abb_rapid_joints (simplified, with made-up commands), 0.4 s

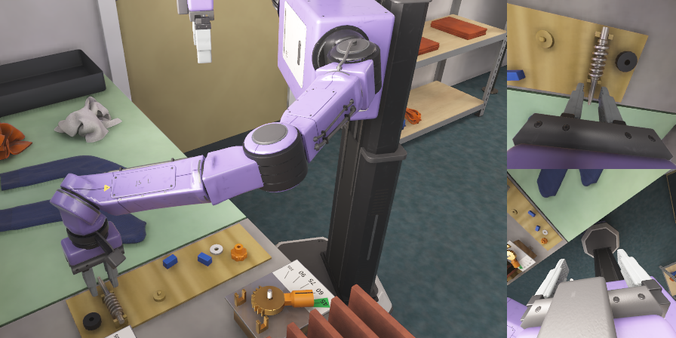R joints 136 8 81 94 102 105 -132, 352 70 364, 0 0 -100, 0 -100 0, 94. L joints 78 51 87 64 -65 -91 -26, 595 404 35, 0 0 -100, 92 40 0, 30. Torso joints 732. Base. Camera 419 1063 749, -15 -80 -58, -98 18 0
T_ROB_R: MoveAbsJ [135.6,8.0,80.8,94.0,102.1,104.6,-132.3], v10, fine, tool0;
T_ROB_R: g_MoveTo 94.0;
T_ROB_L: MoveAbsJ [78.2,50.7,87.5,64.0,-64.8,-90.8,-25.7], v10, fine, tool0;
T_ROB_L: g_MoveTo 29.6;
Set_torso [732.2];
Set_base [0.0,0.0,0.0];

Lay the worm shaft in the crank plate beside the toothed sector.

T_ROB_L: MoveAbsJ [77.6,50.2,87.2,63.2,-65.1,-89.9,-26.3], v20, fine, tool0;
T_ROB_L: g_MoveTo 0.0;
